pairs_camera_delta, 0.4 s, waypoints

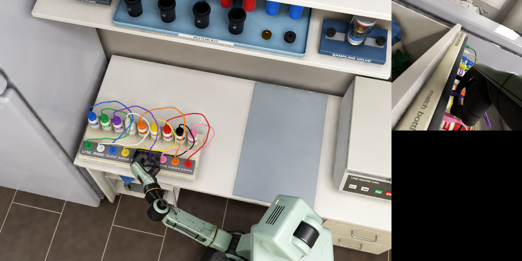R -185 91 1824, 32 -75 58, -93 -35 6, 0, tips 21 42 127, 25 67 130, 8 54 76, -14 51 67. Base. Camera 2530, -2 -41 -91

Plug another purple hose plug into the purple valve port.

position x=+3 y=+4 z=+14 rotation rx=-0.4 ry=+0.5 rz=-0.2 thumb thumb_x=+4 thumb_y=+23 thumb_z=-14 index index_x=+5 index_y=-23 index_z=-16 middle middle_x=+0 middle_y=-1 middle_z=+1 ring ring_x=+0 ring_y=+0 ring_z=+0 | base forward=+0 left=+0 turn_left=+0.0
